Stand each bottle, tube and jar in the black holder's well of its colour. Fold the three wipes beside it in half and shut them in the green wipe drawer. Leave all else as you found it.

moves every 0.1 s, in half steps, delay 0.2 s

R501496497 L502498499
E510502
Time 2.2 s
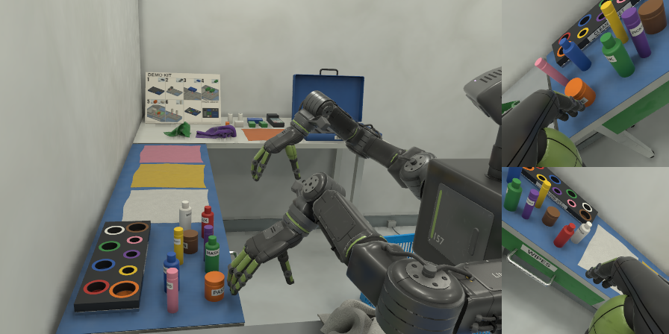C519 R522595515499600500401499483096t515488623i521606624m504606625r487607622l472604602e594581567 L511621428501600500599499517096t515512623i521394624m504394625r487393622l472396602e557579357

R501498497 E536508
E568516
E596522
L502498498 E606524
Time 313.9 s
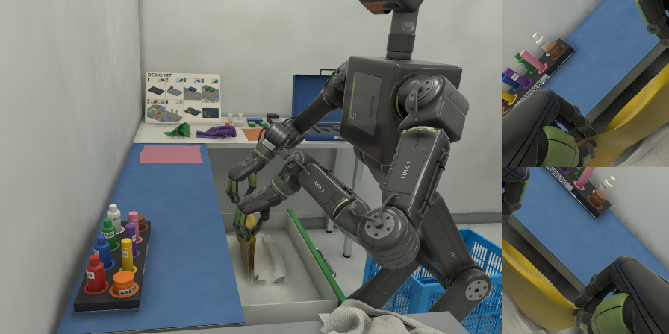C519 R498620527497600499407497464000t515539623i520554625m504554625r487550622l473551609e540589610 L506624484496600500600504495001t516459622i520444624m504443625r487447621l472445609e566586413

hold
hold
hold
hold
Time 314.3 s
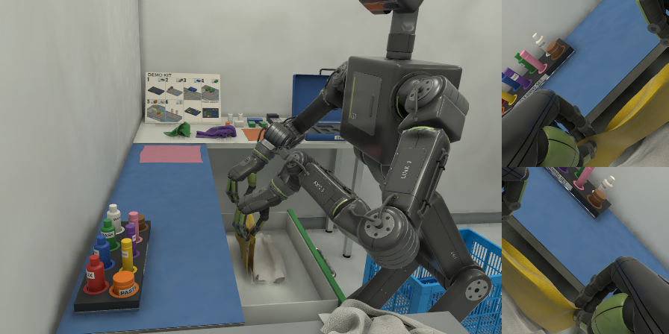C519 R498620527497600499407497464000t515539623i520554625m504554625r487550622l473551609e540589611 L506624484496600500600504495001t516459622i520444624m504443625r487446621l472445609e566586413

hold
hold
R510504501 L508504502
R516510502 L514510502
R522514504 L520512503
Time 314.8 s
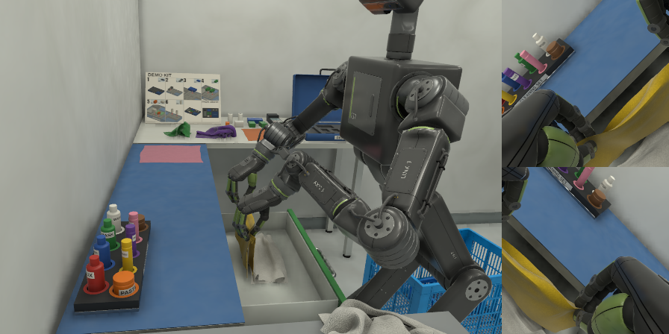C519 R498620527497600499407496464000t515539623i520554625m504554625r487550622l473551609e540589611 L506624484496600500600504495001t516459622i520444624m504443625r487446621l472445609e566586413

R524514504e510500509 L520514503
R524516504 L522516504
R524516504 L522516504
R526518503 L522516504
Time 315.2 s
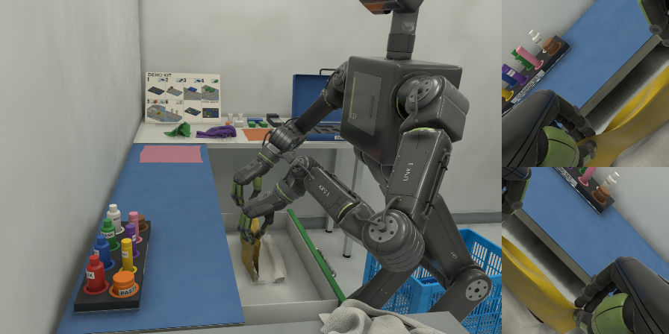C519 R502623528497600499407496464000t515539623i520554625m504554625r487550622l473551609e543589612 L510627485496600500600504495001t516459622i520444624m504443625r487446621l472445609e568587413

R524518502 L522518504
R522520504 L520518503500500498500
R520520503500500498500 L518518503
R520522503 L518520503499500498500
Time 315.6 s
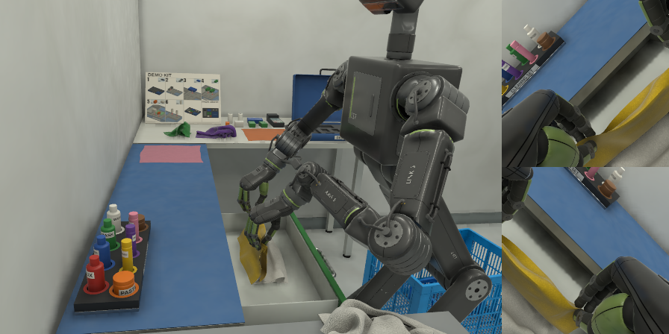C519 R507628529497600499407497464000t515539623i520554625m504554625r487550622l473551609e546590613 L514631486496600501600504495001t516459622i520444624m504443625r487447621l472445609e571589413

R518520503502500499500 L518520503
R517520504 L518520503500500498500
R520522503500500498500 L518520503
R520522503 L518520503
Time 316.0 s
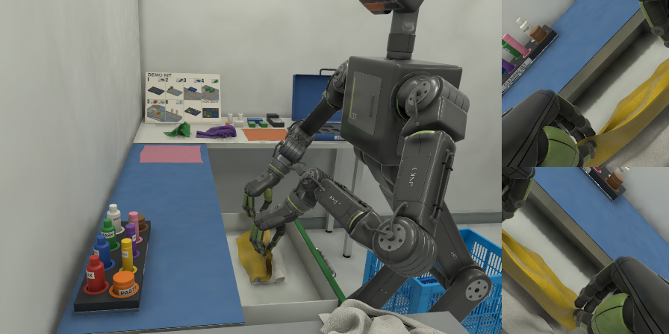C519 R511633529498600500407498464000t515539623i520554625m504554625r487550622l473551609e549592614 L518636487498600500600502495001t516459622i520444624m504443625r487447621l472445609e574590414

R520522503500500498500 L518518503499500498500
R517520504 L516516502e504502499
R516518502500500498500 L516516502500500498500e504500499
R516516502 L516516502
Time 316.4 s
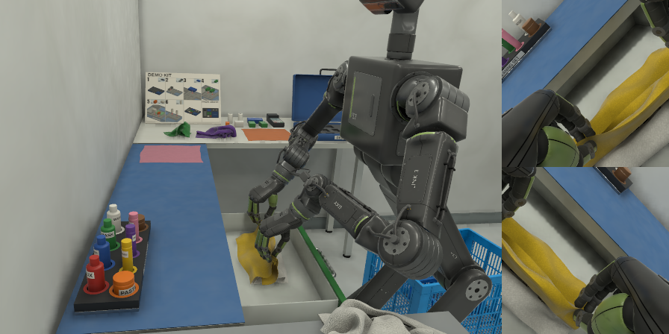C519 R515638530499600500407499464000t515539623i520554625m504554625r487550622l473551609e553593615 L521640487499600500600501495001t516459622i520444624m504443625r487447621l472445609e577592414

R516514502 L514514502
R516514502 L514510503
R512512501 L512508503
R512510501 L512508503
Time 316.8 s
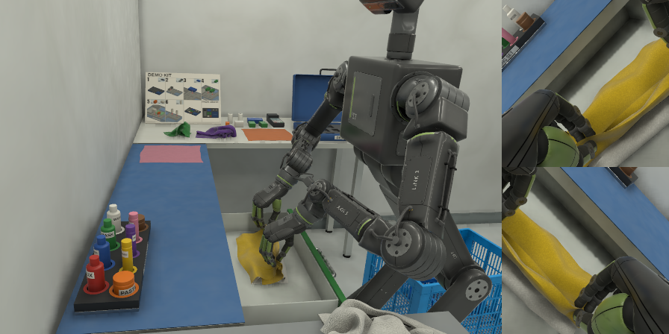C519 R518641531500600500407500464000t515539623i520554625m504554625r487550622l473551609e555593616 L524644488500600500600500495001t516459622i520444624m504443625r487446621l472445609e578592414

R510506502 L510506501
R506504501 L506504500
hold
hold
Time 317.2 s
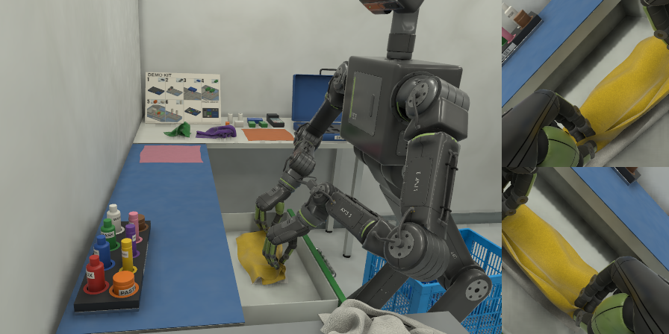C519 R520644531500600500407500464000t515539623i520554625m504554625r487550622l473551609e557594616 L527645488500600500600500495001t516459622i520444624m504443625r487447621l472445609e580593415

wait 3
Rt500505499i500497499l500501500 Li500502500l500499500
Rt500500499i501502500m500503500r500506500l499506501 Lt500503501i500498500m500498500r500496500l500496500
Rt500493501i501508500m500508500r500510500l499510501 Lt499509502i500494501m500494501r500491500l500491500
Rt499490501i500510500m500510500r500514500l500512500 Lt499512502i500492501m500493501r500489500l500491500
Rl501507499 L502498500l500492500
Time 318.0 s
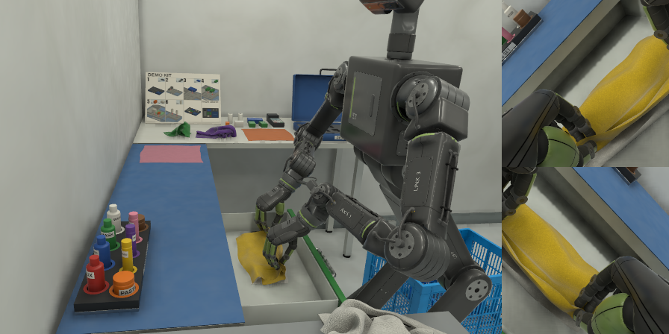C519 R520644531500600500407500464000t516539623i521554625m504555625r487551622l473553609e557594616 L527646488500600500600500495001t516459622i521444625m504442625r487446621l472443609e580593414

Rl500506499
Rt500498500l500504500
hold
hold
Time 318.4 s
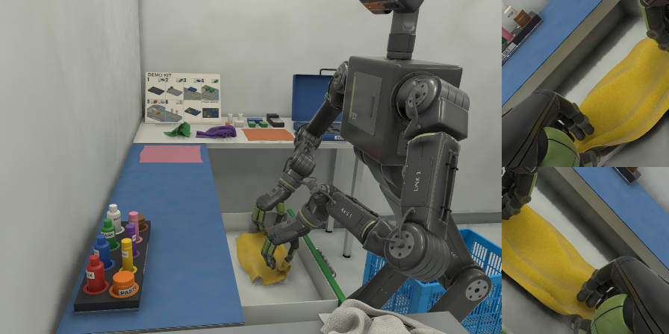C519 R520644531500600500407500464020t515530624i521564625m504565625r487564622l473565609e557594616 L527645488500600500600500495020t515471624i521436626m504436626r487435621l472433609e580593415

hold
R502498500 L502498500
R504494501 L506496501
R508494502 L512494501
R512496503 L516496502
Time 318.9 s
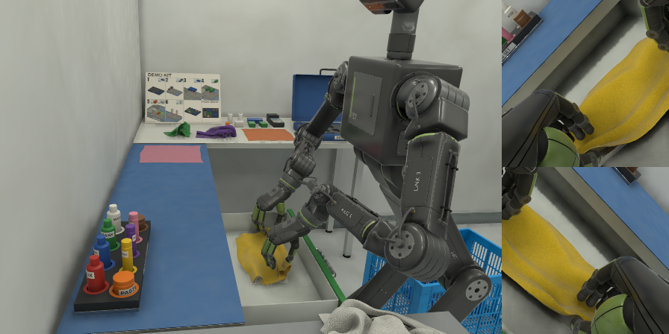C519 R520644531500600500407500464021t515529624i521564625m504565625r487565622l472567609e557594616 L527645488500600500600500495021t515471624i521436626m504436626r487435621l472433609e580593415

R514496502 L518496503
R514494502e499498504 L518496503
R512494501 L516496502
R506490501 L514492502
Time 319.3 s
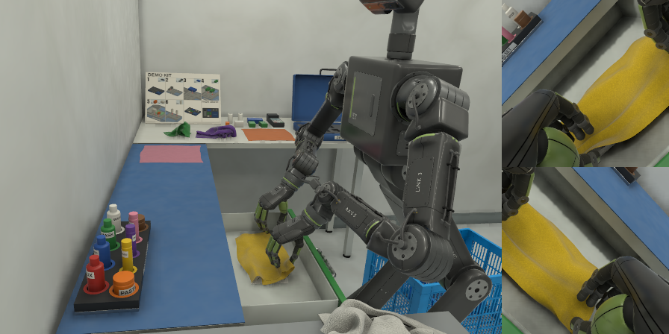C519 R522643532500600500407500464021t515529624i521564625m504565625r487565622l472567609e558594617 L530645489500600500600500495021t515471624i521436626m504436626r487435621l472433609e582594414

R504488501 L510488502
R502486500 L504484501
R500488500 L502486500
L500490500
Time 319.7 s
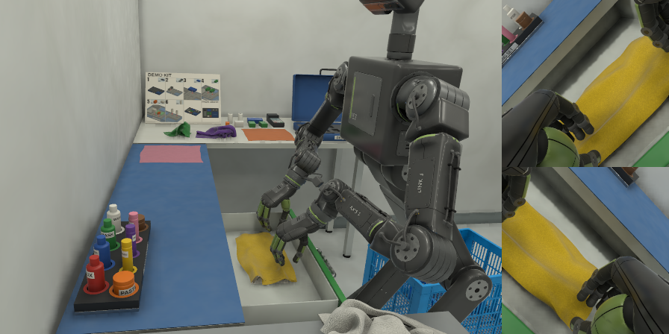C519 R524641532500600500407500464021t515529624i521564625m504565625r487565622l472567609e558593617 L533643489500600500600500495021t515471624i521436626m504436626r487435621l472433609e583594414

R500496500
hold
hold
R496486501t500490500i500510500m500510500r500510500l500510500 L495486497t500509500i500491500m500491500r500491500l500492500
